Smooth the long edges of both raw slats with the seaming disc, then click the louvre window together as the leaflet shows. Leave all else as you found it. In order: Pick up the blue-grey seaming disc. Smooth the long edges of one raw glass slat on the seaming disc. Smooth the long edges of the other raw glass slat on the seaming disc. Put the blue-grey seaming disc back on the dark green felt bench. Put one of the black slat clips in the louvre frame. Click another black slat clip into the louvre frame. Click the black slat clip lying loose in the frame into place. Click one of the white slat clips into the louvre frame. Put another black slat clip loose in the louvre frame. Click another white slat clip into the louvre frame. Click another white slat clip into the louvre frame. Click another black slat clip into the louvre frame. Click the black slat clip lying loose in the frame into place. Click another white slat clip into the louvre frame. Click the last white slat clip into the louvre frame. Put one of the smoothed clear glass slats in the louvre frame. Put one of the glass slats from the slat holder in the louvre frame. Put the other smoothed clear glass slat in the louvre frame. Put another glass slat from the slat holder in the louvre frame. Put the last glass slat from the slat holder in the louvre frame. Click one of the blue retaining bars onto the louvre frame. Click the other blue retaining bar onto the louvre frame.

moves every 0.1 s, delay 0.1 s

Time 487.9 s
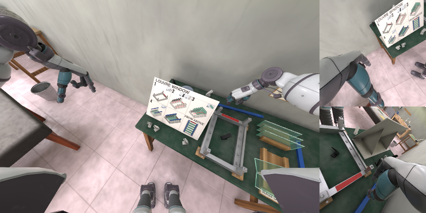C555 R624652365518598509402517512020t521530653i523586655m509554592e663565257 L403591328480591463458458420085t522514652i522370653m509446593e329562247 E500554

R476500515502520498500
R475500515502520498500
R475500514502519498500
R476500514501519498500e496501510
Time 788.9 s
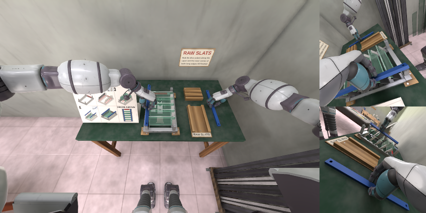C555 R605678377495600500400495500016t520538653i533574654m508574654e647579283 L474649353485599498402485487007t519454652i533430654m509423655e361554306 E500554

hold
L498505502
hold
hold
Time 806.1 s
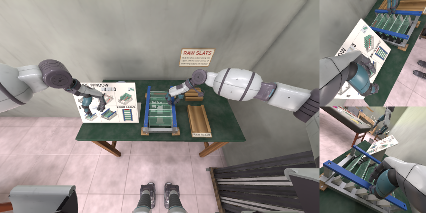C555 R520649363492600501400492501016t520539653i533575654m509576655e637572298 L404627328479590463457457420040t522472653i533412655m509412654e327542246 E500554

R528475489499512494500t501495500i500506500m500506500e522474481 L500499499
R536486486498516493500t501493500i500509500m500509500e525476476
R537492486498516493500t501491500i500511500m500511500e523480475
R536497486497516492500t500494500
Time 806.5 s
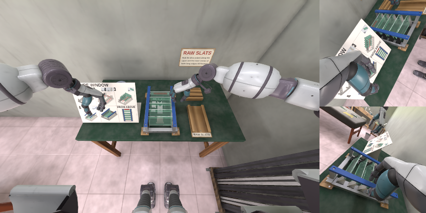C555 R529640360499600501401499516027t521534653i533580654m509581655e644565293 L404626329479591463457458420040t522472653i533412655m509412654e327542247 E500554

R536495488497516492500t500497500m500504500
R536495488497516492500
R536497487496516492500
R536496487496517493500
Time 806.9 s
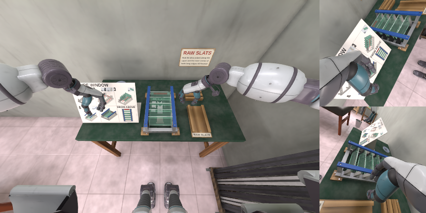C555 R547638354511599496409512540040t521528653i533588654m509589655e654558280 L404626329479591463457458420040t522472653i533412655m509412654e327542246 E500554

R536496488496517493500
R537495488495516493500
R537496488494516493500e510488481
R537496489494516493500
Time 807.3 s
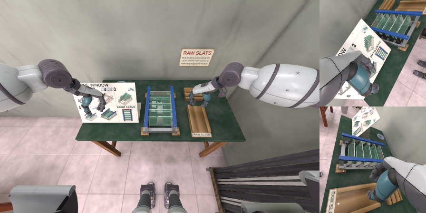C555 R562636349518597486423523559040t521528653i533588654m509589655e659554271 L404626329479591463457458420040t522472653i533412655m509412654e327542246 E500554

R536496489494516494500
R537496488494516494500
R537496488493516495500
R539496488493516495500
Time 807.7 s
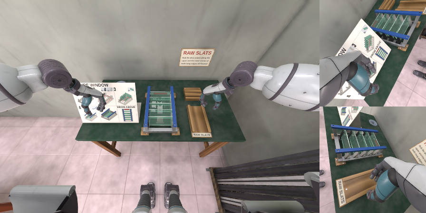C555 R577634343521594474440534573040t521528653i533588654m509589655e663551262 L404626329479591463457458420040t522472653i533412655m509412654e327542246 E500554

R537496489493515495500
R524497493496510497500
hold
R500500500499500499500
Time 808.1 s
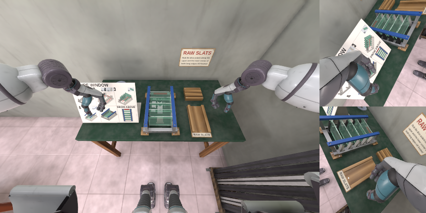C555 R589633339520591463456542579040t521528653i533588654m509589655e665549256 L404626329479591463457458420040t522472653i533412655m509412654e327542246 E500554

hold
hold
hold
hold
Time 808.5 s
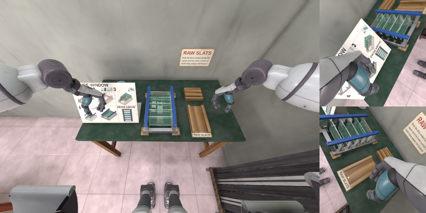C555 R589633339521590463456543579040t521528653i533588654m509589655e665549257 L404626329479591463457458420040t522472653i533412655m509412654e327542246 E500554

hold
R500501501
hold
hold
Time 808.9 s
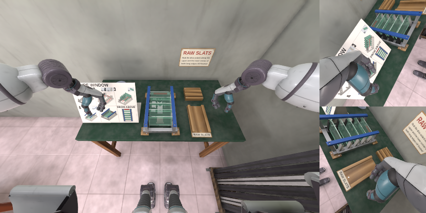C555 R589633340521590463456543579040t521528653i533588654m509589655e665549257 L404626329479591463457458420040t522472653i533412655m509412654e327542246 E500554

hold
hold
hold
hold
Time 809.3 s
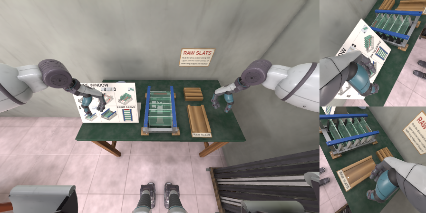C555 R589633340521590463456543579040t521528653i533588654m509589655e665549257 L404626329479591463457458420040t522472653i533412655m509412654e327542246 E500554

hold
hold
hold
hold
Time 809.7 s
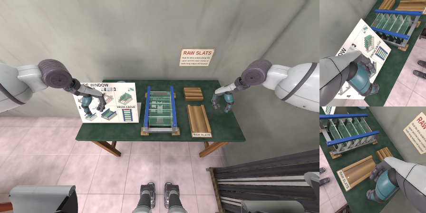C555 R589633340521590463456543579040t521528653i533588654m509589655e665549257 L404626329479591463457458420040t522472653i533412655m509412654e327542246 E500554

done
